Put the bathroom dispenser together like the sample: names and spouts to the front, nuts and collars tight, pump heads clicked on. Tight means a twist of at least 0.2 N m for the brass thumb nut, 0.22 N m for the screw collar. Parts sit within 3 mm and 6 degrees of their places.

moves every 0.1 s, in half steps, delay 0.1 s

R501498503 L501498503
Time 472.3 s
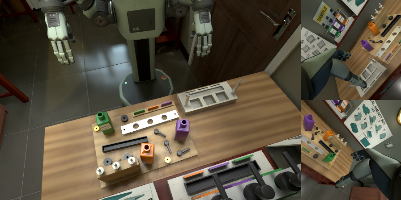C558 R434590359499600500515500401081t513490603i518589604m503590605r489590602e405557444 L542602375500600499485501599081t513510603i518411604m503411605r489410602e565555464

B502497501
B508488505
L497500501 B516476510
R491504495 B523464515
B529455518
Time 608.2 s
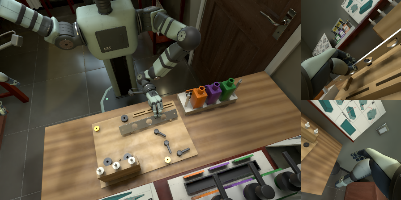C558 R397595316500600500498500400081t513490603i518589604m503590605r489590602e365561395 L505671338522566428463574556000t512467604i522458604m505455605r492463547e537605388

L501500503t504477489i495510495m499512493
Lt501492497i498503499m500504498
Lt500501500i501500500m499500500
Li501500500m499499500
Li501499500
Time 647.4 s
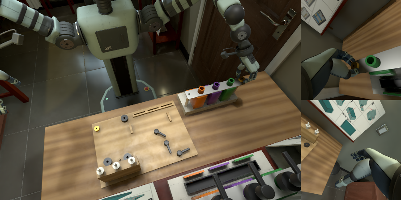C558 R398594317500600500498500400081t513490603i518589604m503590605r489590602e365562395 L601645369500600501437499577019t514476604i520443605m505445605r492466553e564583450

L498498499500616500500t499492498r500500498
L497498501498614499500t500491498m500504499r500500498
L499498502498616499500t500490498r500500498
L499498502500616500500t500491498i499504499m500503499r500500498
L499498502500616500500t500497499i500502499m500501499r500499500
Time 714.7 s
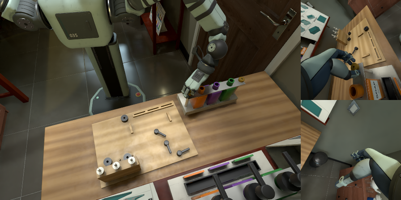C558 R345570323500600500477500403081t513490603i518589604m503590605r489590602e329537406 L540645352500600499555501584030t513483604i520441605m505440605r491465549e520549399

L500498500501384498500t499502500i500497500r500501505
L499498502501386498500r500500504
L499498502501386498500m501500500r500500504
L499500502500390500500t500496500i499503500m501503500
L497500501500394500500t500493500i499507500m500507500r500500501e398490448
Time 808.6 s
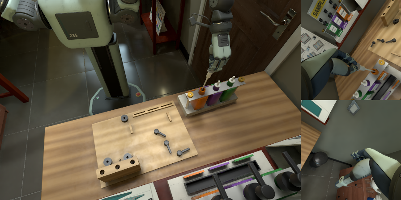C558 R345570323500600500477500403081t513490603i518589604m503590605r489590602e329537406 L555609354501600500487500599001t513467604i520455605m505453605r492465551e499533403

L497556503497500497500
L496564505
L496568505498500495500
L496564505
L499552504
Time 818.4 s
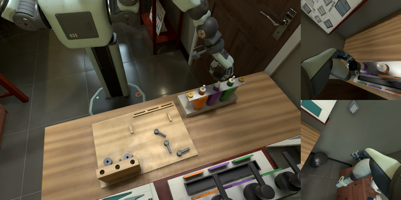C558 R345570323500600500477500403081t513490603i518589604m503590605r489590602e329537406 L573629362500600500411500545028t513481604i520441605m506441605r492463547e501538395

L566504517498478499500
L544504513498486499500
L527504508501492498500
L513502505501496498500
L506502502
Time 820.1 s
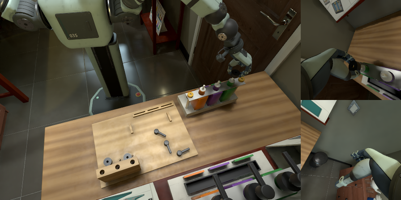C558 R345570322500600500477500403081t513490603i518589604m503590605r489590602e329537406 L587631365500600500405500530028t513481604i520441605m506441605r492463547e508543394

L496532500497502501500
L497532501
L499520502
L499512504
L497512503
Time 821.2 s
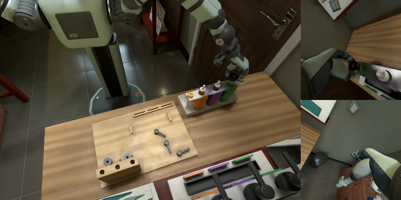C558 R345570322500600500477500403081t513490603i518589604m503590605r489590602e329537406 L587637365499600499405500531028t513481604i520441605m505441605r492463547e511546393

L499470502
L497476503
hold
L499496502
L500498500
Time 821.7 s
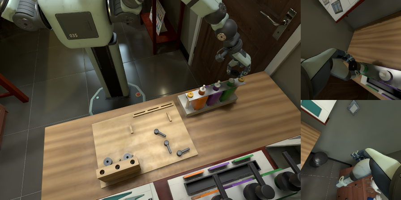C558 R345570323500600500477500403081t513490603i518589604m503590605r489590602e329537406 L587632365499600499405500531028t513481604i520441605m505440605r492463547e509543394

hold
hold
L501514503503498499500
L502528501505498498500
L502530501
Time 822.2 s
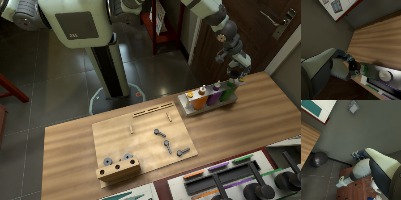C558 R345570323500600500477500403081t513490603i518589604m503590605r489590602e329537406 L587635365500600501405500530028t513481604i520441605m505440605r492463547e510545392

L502518501
L499512502
L499508502
L497506503
hold
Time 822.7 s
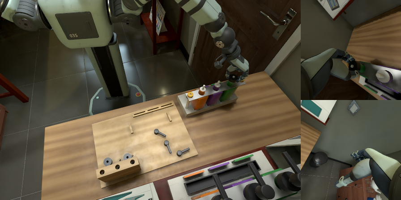C558 R345570323500600500477500403081t513490603i518589604m503590605r489590602e329537406 L587638365500600501405500530028t513481604i520441605m505440605r492463547e511547391

hold
L499498502
hold
L499504504498500499500
L497510503
L497512503
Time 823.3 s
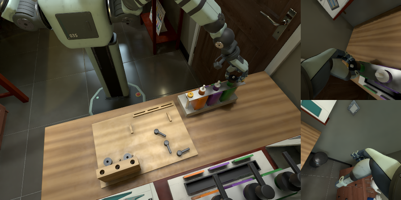C558 R345570323500600500477500403081t513490603i518589604m503590605r489590602e329537406 L587640365500600500405500530028t513481604i520441605m505440605r492463547e511547391

L497510503498506499500
L499508504500538500500
L499508504499574502500
L500508504499594502500
L500506504499596502500
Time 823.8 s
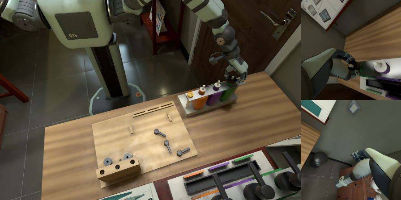C558 R345570322500600500477500403081t513490603i518589604m503590605r489590602e329537406 L587641365501600500420501561028t513481604i520441605m505440605r492463547e516548395

L500502504499598502500
L499502502499598502500
L499502502500598500500
L499500502500596500500
L499500502500586500500
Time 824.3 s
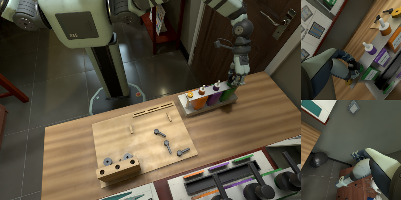C558 R345570323500600500477500403081t513490603i518589604m503590605r489590602e330537406 L587641365501600500494500600028t513481604i520441605m505440605r492463547e533558409

L497502503500576500500
L497502503500570500500t499493498i500504499m500504499
L500502504500566500500t500498500i500501500m500501500e532590529
L503500508498564499500t500499500i500499500m500499500
L498498506497552501500t499500500i500499500
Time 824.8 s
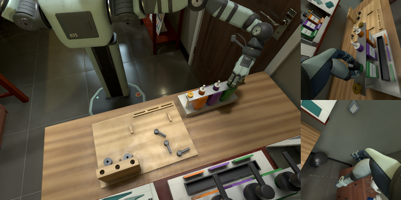C558 R345570323500600500477500403081t513490603i518589604m503590605r489590602e329537406 L588641365501600500556499583029t514482604i520441605m504440605r492463547e546582418

L497498503500508500500t499500500i500499500m500498500
L496496500500464500500t499501500i500499500e495466509
L495494502500444500500t500503500i500496500m500496500
L494494504499434502500t500507500i500493500m500494500r500501503
L495494502499422502500t500506500r500501504
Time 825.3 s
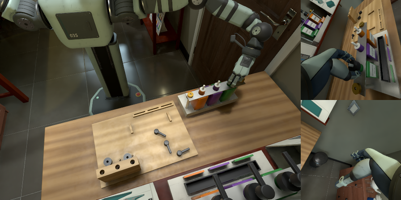C558 R345570323500600500477500403081t513490603i518589604m503590605r489590602e329537406 L587641365500600500539500592037t513485605i520436605m504436605r492464548e544576417

L499496502498410499500m501497500r500501504
L501498503499398497500r500501504
L499498504501390498500t499497500i499502500m501501500r500502505
L498498506501388498500t499493500i499505500m500505500
L496500505501386498500t500490500i500509500m500508500
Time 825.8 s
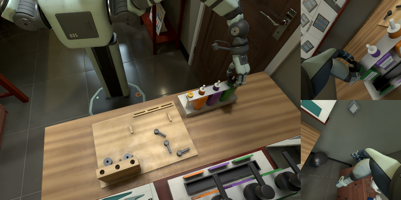C558 R345570323500600500477500403081t513490603i518589604m503590605r489590602e329537406 L587641365500600500450500587040t512487605i520434605m505434605r492466555e526551404

L495502502501386498500t500493500i500510500m500510500
L496500499501396498500i500502500m500502500
L497502501500468500500t501493498i499502499m500502498r500500498
L497504501501554503500t502489497i499503499m499504498
L502502505499604502500r500500497
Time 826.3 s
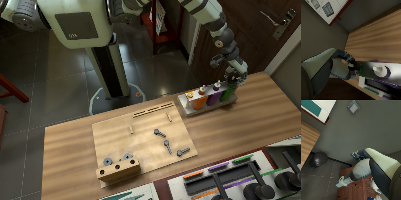C558 R345570322500600500477500403081t513490603i518589604m503590605r489590602e329537406 L587641365500600500417500556029t513480604i520439605m505439605r492467554e517548397

L502500505499616502500t501490498i500506499m500506499
L502500501500616500500t499491498r500500498
L499500497500616500500r500500498
L496500499499606502500r500500498
L497500501499596502500
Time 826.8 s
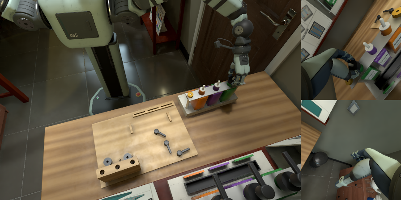C558 R345570322500600500477500403081t513490603i518589604m503590605r489590602e329537406 L587641364500600500504500600028t513480604i520440605m505440605r492467551e537563411

L497500503500586500500t499493499i499503499m500503499r500500499
L500500504499576497500t500498500i500501500m500501500r500500501e543602540
L502500505501568498500t501500500i500499500m500499500
L497498503499564502500i500498500e508554495
L496498505499530502500t499500500m500498500
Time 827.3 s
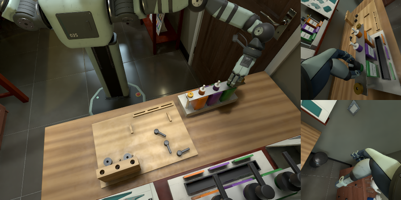C558 R345570323500600500477500403081t513490603i518589604m503590605r489590602e329537406 L588641365502600500561499579030t514482604i520439605m505439605r492467551e546583419

L495496502499482502500t499501500i500499500m500498500e500492506
L499496502501452498500t500504500i500496500m500496500e499480504
L495496502498444499500t500506500i500495500m500495500r500500502
L492496499497440501500r500500503
L493494502499434502500r500500503
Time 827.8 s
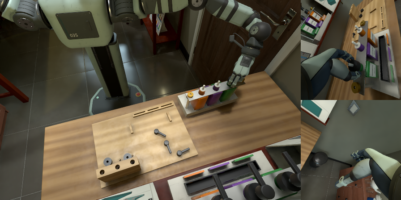C558 R345570323500600500477500403081t513490603i518589604m503590605r489590602e329537406 L588642365501600500542500591040t513486604i520434605m505434605r492467552e545581418

L499496504500430500500t499502500m500499500
L501496503500420500500r500500501
L500498504500404500500
L499498504501392498500t500496500i500503500m500503500r500500501
L497500503501388498500t500492500i500506500m500506500
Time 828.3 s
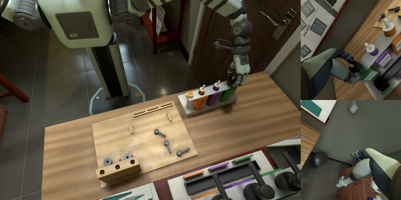C558 R345570323500600500477500403081t513490603i518589604m503590605r489590602e329537406 L588641365500600500459500591042t513488604i520433605m505433605r492467555e527554401

L494500500501386498500t500489500i500509500m500509500
L496500500501386498500t500499500i500501500m500501500
L496500500501406498500t500496499i500502500m500502499r500500499
L497500501501448498500t502492498i499503499m500503498r500500497
Lt501490498i499505499m500505499
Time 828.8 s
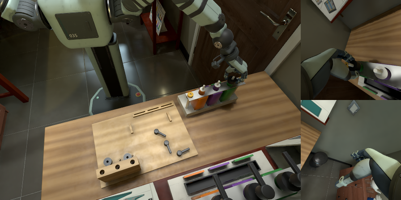C558 R345570322500600500477500403081t513490603i518589604m503590605r489590602e329537406 L587641365501600500405501531029t512481604i520439605m505438605r492467554e510549387

Lt501490498i499505499m500506499
L499500504t501493499i500504500r500500498
Lt501495499i500503500m500504499r500500498
L497500501499520502500r500500498
L499502502501564503500t500493499r500500498e540504530
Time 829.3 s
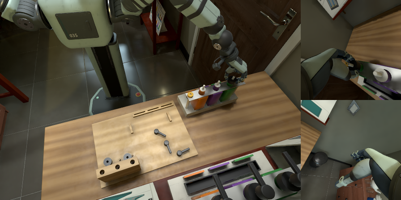C558 R345570323500600500477500403081t513490603i518589604m503590605r489590602e329537406 L587641365501600500405501532028t513480604i520440605m506439605r492467551e509550387

L501502503499600502500t500492498i499504499m500505499r500500498
L501502503499614502500t500491498i499505499r500499498
L501502503497616501500r500499498
L500500500497616501500
L498500499500610500500t499491498r500499499
